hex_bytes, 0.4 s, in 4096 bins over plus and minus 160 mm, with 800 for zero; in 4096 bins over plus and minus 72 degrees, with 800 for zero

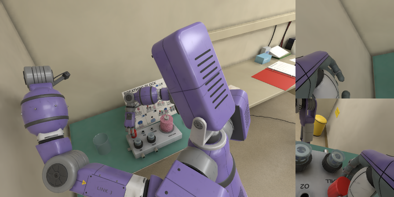R -149 810 709, -1 100 0, -14 0 -99, 37, tips 15 21 125, 24 73 126, 6 73 126, -10 40 66. L -426 425 510, 0 100 1, 82 0 -57, 12, tips 17 -28 106, 17 -66 108, 6 -43 74, -10 -41 66. Base. Camera 910, -4 61 79, 100 7 0

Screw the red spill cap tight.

7F87FC8097FD7FF953CB680D8EA7C17EF79E7DB7F27A57D18017FD7DB800800800800800800DF2800800800800800800800800800800800800800800800
